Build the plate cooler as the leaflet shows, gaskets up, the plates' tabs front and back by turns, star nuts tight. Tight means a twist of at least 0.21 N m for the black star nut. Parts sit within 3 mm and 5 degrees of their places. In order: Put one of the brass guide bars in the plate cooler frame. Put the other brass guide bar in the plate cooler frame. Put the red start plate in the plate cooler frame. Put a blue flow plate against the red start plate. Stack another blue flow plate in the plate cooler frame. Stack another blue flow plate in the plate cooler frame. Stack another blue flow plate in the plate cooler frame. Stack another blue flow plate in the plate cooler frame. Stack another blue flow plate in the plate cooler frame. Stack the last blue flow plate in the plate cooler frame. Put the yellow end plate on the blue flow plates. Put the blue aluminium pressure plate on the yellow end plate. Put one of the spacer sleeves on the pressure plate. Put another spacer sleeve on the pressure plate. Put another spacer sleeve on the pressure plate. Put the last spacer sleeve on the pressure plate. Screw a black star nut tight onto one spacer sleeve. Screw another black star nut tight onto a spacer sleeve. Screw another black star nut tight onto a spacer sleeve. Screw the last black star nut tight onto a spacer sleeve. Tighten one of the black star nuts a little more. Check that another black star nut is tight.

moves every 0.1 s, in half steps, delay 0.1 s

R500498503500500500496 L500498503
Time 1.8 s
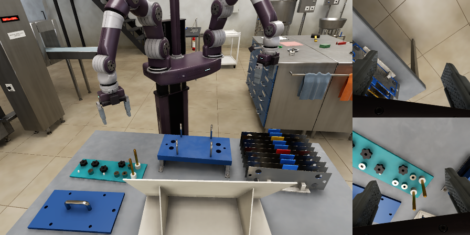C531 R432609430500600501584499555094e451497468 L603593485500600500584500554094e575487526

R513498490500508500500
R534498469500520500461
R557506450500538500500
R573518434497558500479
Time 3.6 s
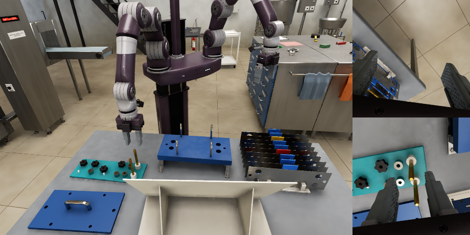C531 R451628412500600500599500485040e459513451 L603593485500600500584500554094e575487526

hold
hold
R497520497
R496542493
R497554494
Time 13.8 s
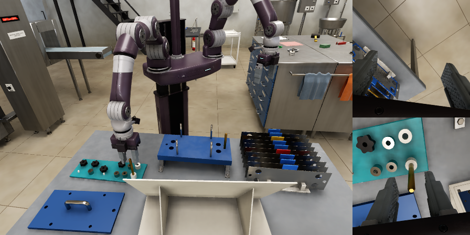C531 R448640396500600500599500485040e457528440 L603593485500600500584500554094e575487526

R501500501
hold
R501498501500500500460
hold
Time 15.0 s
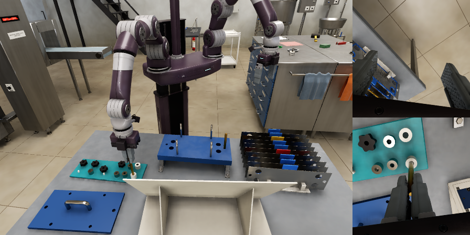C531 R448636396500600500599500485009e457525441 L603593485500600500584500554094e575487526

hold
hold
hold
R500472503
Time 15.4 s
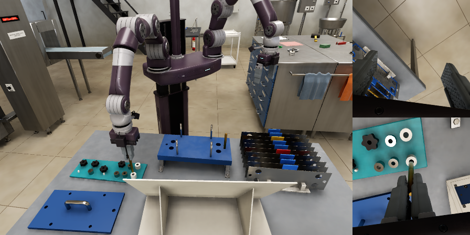C531 R448633396500600500599500485009e458523442 L603593485500600500584500554094e575487526

R503444506
R517420517
R536414534
R560436556
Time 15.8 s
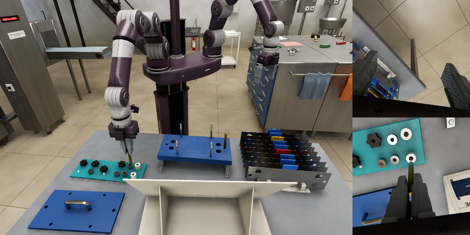C531 R448626397500600500599500485009e459516445 L603593485500600500584500554094e575487526

R580466573
R591488582
R592496583
R590502580
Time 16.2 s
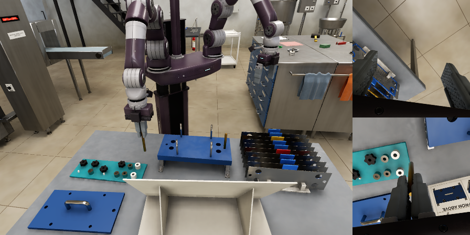C531 R464616410499600499599501485009e468504455 L603593485500600500584500554094e575487526

R581506575
R557520553
R531532531
R511526511
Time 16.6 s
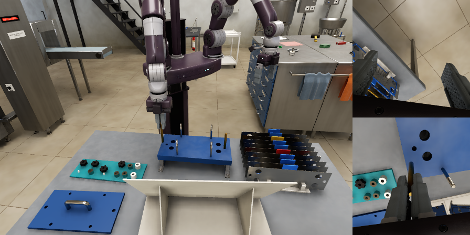C531 R479617424499600500599501485009e476500461 L603593485500600500584500554094e575487526

hold
R500498503
hold
hold
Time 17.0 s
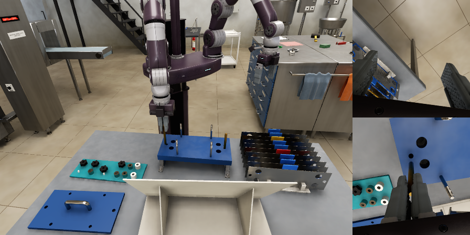C531 R481621425500600500599500485009e477502460 L603593485500600500584500554094e575487526

R504500513
R507504521
R505508520
R501510510
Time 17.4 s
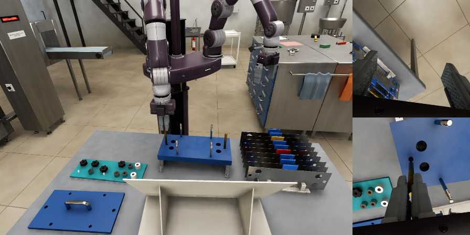C531 R481621427500600500599500485009e478502460 L603593485500600500584500554094e575487526

R500512503
R499512501
R499516501
R500520503
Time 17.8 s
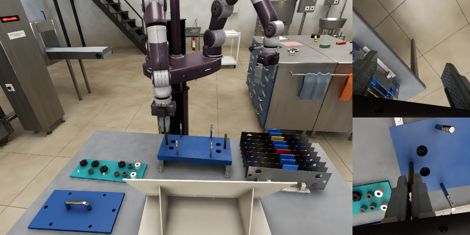C531 R482624429500600500599500485009e478503459 L603593485500600500584500554094e575487526

R499528504
R499532504
R499516501
R500508503
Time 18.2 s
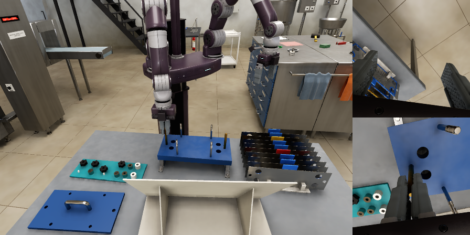C531 R482628429500600500599500485009e478507457 L603593485500600500584500554094e575487526

hold
hold
hold
hold
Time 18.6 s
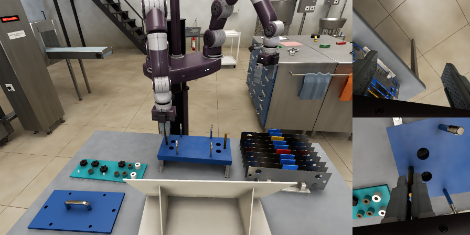C531 R482630429500600500599500485009e479508456 L603593485500600500584500554094e575487526

R500498503500500500531
hold
hold
hold
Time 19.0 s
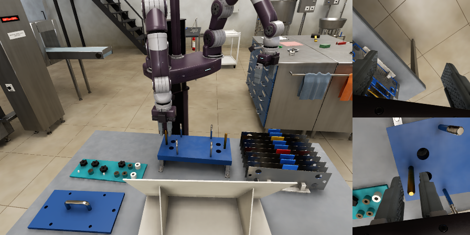C531 R482630429500600500599500485026e479508456 L603593485500600500584500554094e575487526

R499488501
R499468501
R500446503500500500537
R500426503
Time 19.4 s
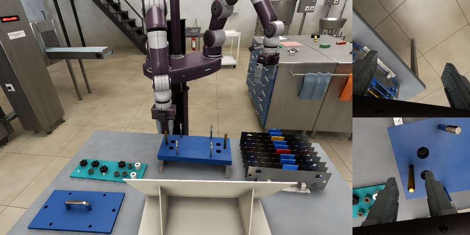C531 R482628429500600500599500485040e478505458 L603593485500600500584500554094e575487526

R500414503500500500540
R499412504
R500424503
R500440503
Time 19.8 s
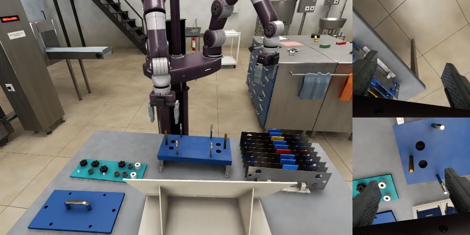C531 R482611429500600499599500485093e477495467 L603593485500600500584500554094e575487526

R500462503
R500482503
hold
R499498501
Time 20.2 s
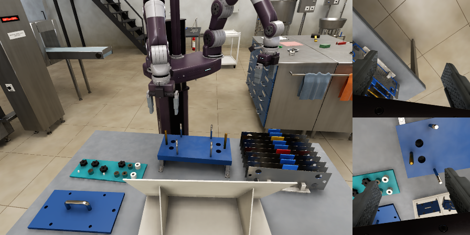C531 R482602429500600500599500485093e477490473 L603593485500600500584500554094e575487526

hold
hold
hold
B500502496
B501505490
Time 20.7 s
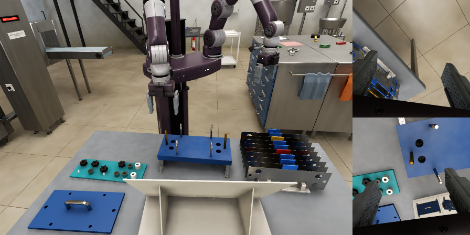C531 R482602429500600500599500485093e477490473 L603593485500600500584500554094e575487526

B501509482
B501513474
B502516467
B503520460
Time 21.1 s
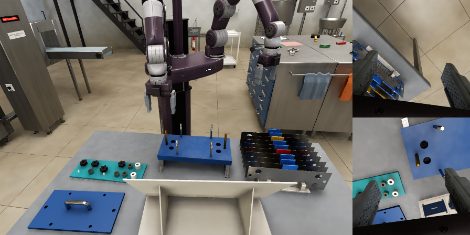C531 R478602432500600500598500479093e476490475 L603593481500600500587500549094e577487525

B503523453
B504526446
B505529440
B505532434
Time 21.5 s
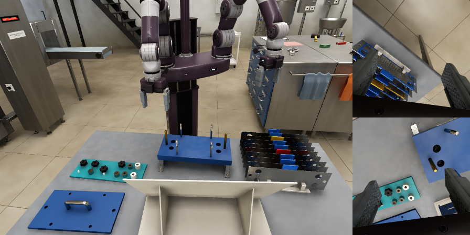C531 R473602439500600500595500468093e475490483 L602593473500600500593500538094e582487519

B505534430
B506536425
B506538421
L501500501 B507540418
